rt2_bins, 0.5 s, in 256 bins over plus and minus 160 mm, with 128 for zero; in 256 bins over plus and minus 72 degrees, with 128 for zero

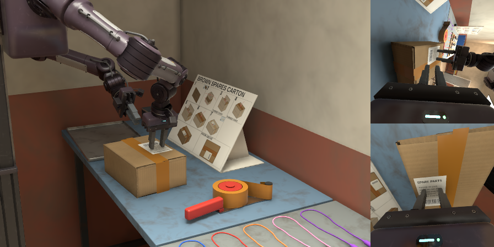R 393 -144 942, -2 28 -96, -100 -8 0, 30. L 383 15 989, 8 -88 -47, 4 -47 88, 14. Base. Camera -238 -1616 1511, 43 85 -30, 89 -45 -1

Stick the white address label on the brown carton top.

0 128 132 130 128 128 129 185 127 135 135 128 128 128 222 128 128 128
